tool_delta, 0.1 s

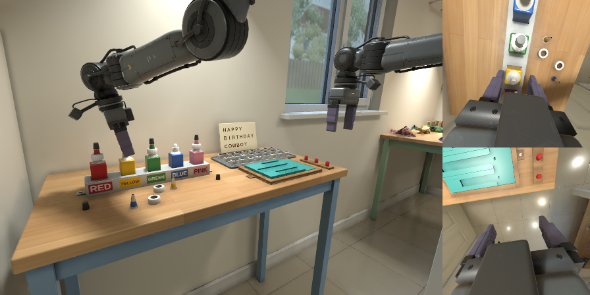R 395 88 730, 0 100 0, 83 0 56, 94. L -274 155 634, 21 97 12, 49 0 -87, 54. Base. Camera 269, 0 22 98, 100 -2 0

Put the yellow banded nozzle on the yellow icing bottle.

R500500500 L534518465499493506500 B500500500
